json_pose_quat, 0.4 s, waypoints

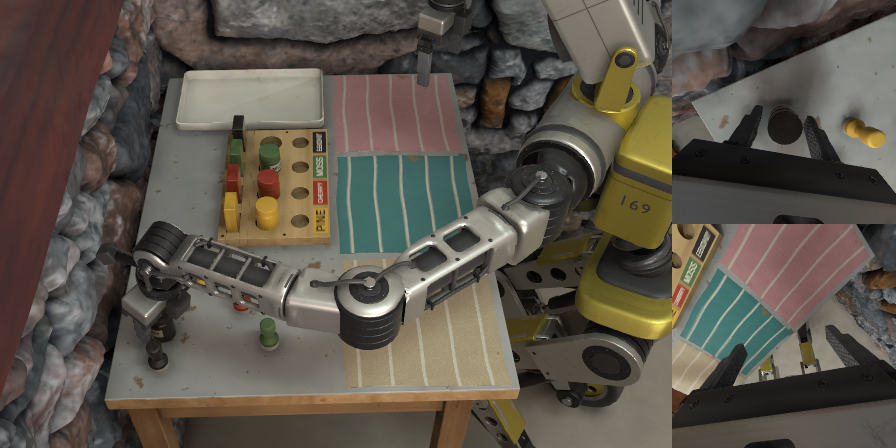R 345 -61 197, 0 0 -100, 0 -100 0, 110. L 488 571 37, 26 0 -97, -1 -100 0, 58. Base. Camera -120 994 1004, 37 -57 -74, -84 -54 0
{"right": {"position": [0.345, -0.061, 0.197], "rotation": [0.001, -1.000, 0.001, 0.000], "gripper": 0.110}, "left": {"position": [0.488, 0.571, 0.037], "rotation": [0.001, 0.992, -0.007, 0.129], "gripper": 0.058}, "base": [0.000, 0.000, 0.000]}

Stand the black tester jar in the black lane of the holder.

{"left": {"gripper": 0.026}}
